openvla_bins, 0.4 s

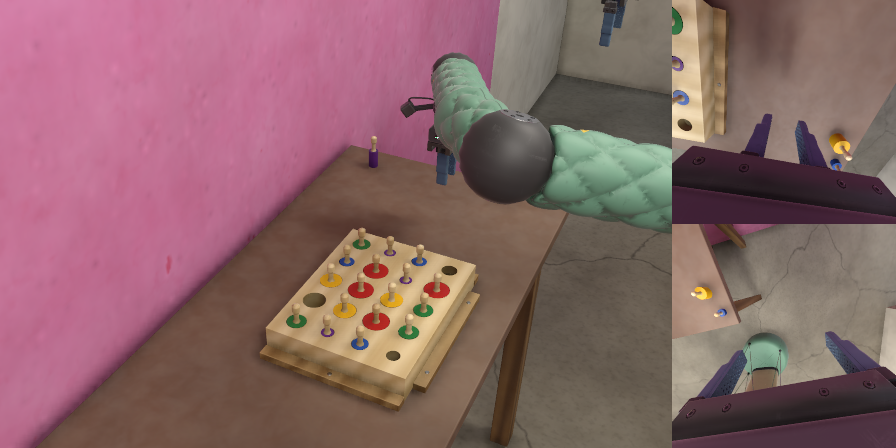R 594 -417 1684, 1 82 57, 47 -51 72, 110. L 220 -101 1560, 1 82 57, 47 -50 72, 34. Camera 942, -1 -82 -57

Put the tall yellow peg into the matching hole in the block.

128 128 128 128 128 128 255 186 109 167 128 128 128 78
